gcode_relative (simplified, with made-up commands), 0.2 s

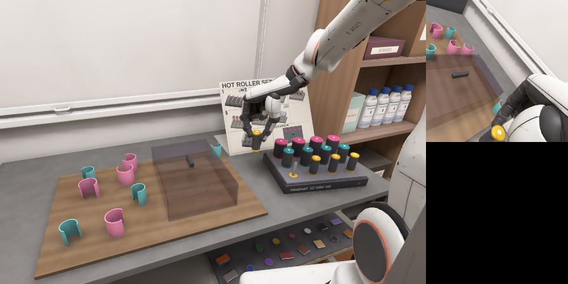R 557 50 194, 1 2 -100, 71 71 2, 7, tips 18 49 176, 22 91 177, 9 64 89, -14 62 79, -31 59 72. Base. Camera -115 283 540, 87 -12 -47, -13 -99 2

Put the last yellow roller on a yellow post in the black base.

G91 G1 X-9.2 Y-59.3 Z-0.4 A0.0 B0.0 C0.0 S0.0
